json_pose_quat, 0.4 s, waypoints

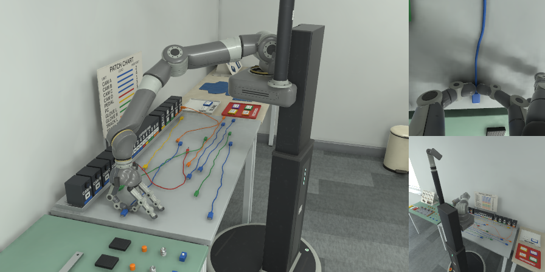R 322 624 5, -8 9 -99, -97 -21 6, 0, tips 0 -14 158, 30 121 160, 0 9 160, -30 120 161. Base. Camera -506 1522 820, 45 -80 -40, -87 -50 1
{"arm": {"position": [0.322, 0.624, 0.005], "rotation": [0.008, -0.777, 0.627, 0.059], "gripper": 0.000, "thumb": [0.000, -0.014, 0.158], "index": [0.030, 0.121, 0.160], "middle": [0.000, 0.009, 0.160], "ring": [-0.030, 0.120, 0.161]}, "base": [0.000, 0.000, 0.000]}

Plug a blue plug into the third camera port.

{"arm": {"position": [0.320, 0.635, 0.073], "rotation": [0.023, -0.751, 0.655, 0.076], "thumb": [0.000, -0.011, 0.156], "index": [0.030, 0.110, 0.168], "middle": [0.000, 0.002, 0.157], "ring": [-0.030, 0.108, 0.169]}}
